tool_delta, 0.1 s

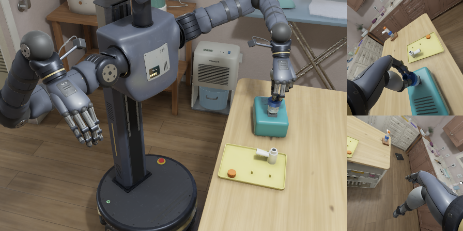R -231 616 727, 0 100 0, 73 0 -68, 96, tips 15 -12 123, 21 106 124, 4 106 125, -13 107 122, -28 104 102. L 361 803 1119, 1 100 0, -3 0 100, 15, tips 17 -31 124, 23 -60 125, 6 -62 125, -10 -42 56, -22 -41 51. Base. Camera 966, 0 62 78, 100 1 0

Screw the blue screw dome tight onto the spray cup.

R500502501500500500500 L498498500500501545486t497487496i499503499m500504498r499500500l500500500 B500500500
